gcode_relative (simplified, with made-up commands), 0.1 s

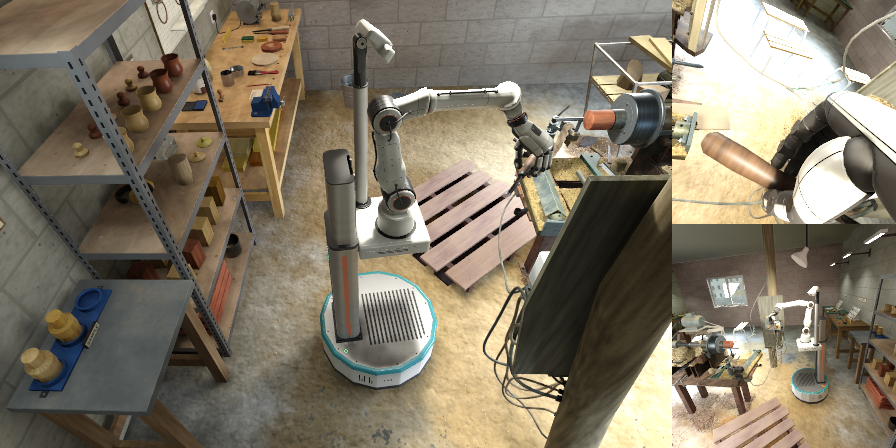R 529 -48 408, 1 1 -100, 77 -64 0, 26, tips 21 37 177, 30 85 178, 6 85 178, -17 81 173, -39 83 155. Base. Camera -248 -1159 1387, 4 69 -72, 99 -11 -5

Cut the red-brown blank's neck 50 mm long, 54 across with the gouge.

G91 G1 X1.0 Y0.3 Z-0.4 A0.0 B0.0 C0.0 S11.5
M100 (base) 20.9 4.2 3.1
